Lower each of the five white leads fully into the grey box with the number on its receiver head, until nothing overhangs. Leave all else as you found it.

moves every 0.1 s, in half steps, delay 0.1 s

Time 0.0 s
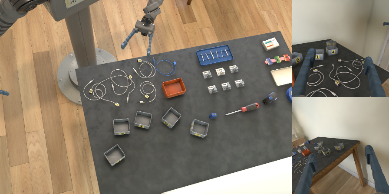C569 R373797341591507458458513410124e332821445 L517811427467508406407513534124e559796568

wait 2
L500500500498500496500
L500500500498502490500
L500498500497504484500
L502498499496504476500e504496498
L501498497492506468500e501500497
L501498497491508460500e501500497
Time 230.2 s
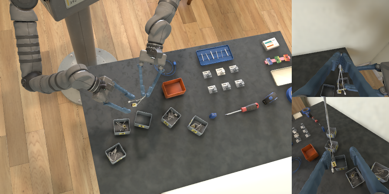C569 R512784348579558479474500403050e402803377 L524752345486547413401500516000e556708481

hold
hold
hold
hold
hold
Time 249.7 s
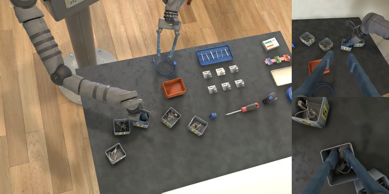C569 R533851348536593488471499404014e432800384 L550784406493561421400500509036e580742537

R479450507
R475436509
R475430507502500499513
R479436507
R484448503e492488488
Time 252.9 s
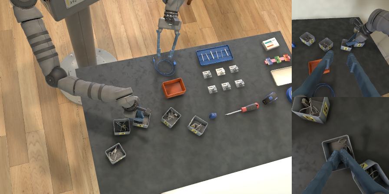C569 R528845349536593489471499404000e426801382 L550784406493561421400500509036e580742537

R480448505
R490470502
hold
R498496501
hold
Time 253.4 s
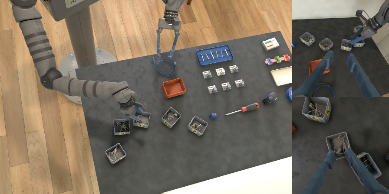C569 R524834351536593489471500404026e423798378 L550784406493561421400500509036e580742537

hold
hold
hold
hold
hold
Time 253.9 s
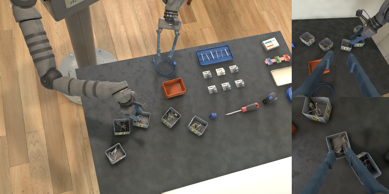C569 R524834351536593489471500404026e423797378 L550784406493561421400500509036e580742537

hold
hold
hold
hold
hold
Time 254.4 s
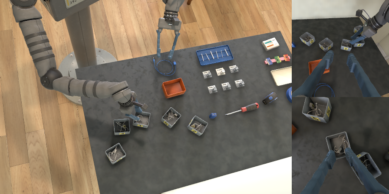C569 R524834351536593489471500404026e423797378 L550784406493561421400500509036e580742537

R492486501499504494534e487510501
R485468505498508490500
R468436508494514483500
R457410513491520475500
R446388516489524470500
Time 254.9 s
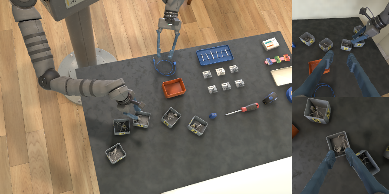C569 R521828351541590485466500406047e416799377 L550784406493561421400500509036e580742537

R440378518488526468500e419498482
R438374519486526469500e428492482
R438374519484526470500e438488484
R446388516486522473500e451484485
R455408512488518479500e464484488
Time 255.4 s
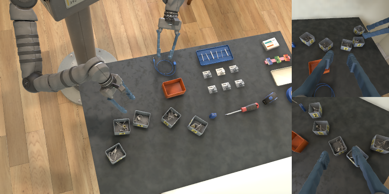C569 R508802355556576467449500414060e401798373 L550784406493561421400500509036e580742537

R470440507492512486500
R484466503494508492500
hold
R498496501
hold
